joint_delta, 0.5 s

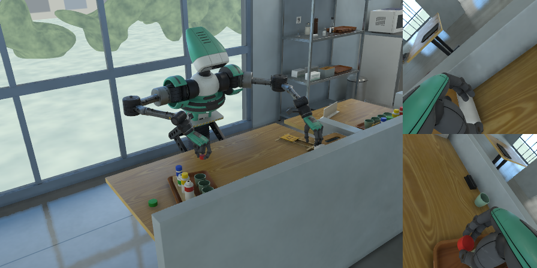R joints 110 82 -98 107 99 -53 -14, 530 -325 120, -1 0 -100, 81 58 -1, 21, tips 15 27 124, 23 63 126, 6 62 125, -10 43 56, -22 42 51. L joints 100 43 -91 72 67 -54 36, 719 245 93, 3 0 -100, -100 2 -3, 47, tips 15 -16 125, 24 -77 125, 7 -77 125, -10 -40 66, -22 -39 60. Torso joints 162. Base. Camera 1890 -1165 913, -78 48 -39, 54 84 -6

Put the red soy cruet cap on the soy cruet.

R572429441338439500648485t501514496i499492498m500494497r500499500l501499500 L506487486472512515489500t500500500i500500500l500500500 B500500500
